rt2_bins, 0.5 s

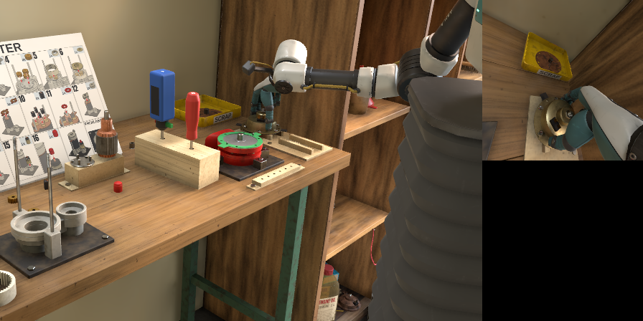R 430 -557 36, -1 0 -100, 46 -89 0, 73, tips 15 6 125, 23 94 127, 6 93 125, -10 43 56, -22 41 51. Base. Camera 335 988 557, 9 -92 -38, -99 -12 7

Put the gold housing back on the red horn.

0 128 130 126 128 128 131 101 128 128 128 128 128 128 128 128 128 128 128 128 128 128 128 128 128 128
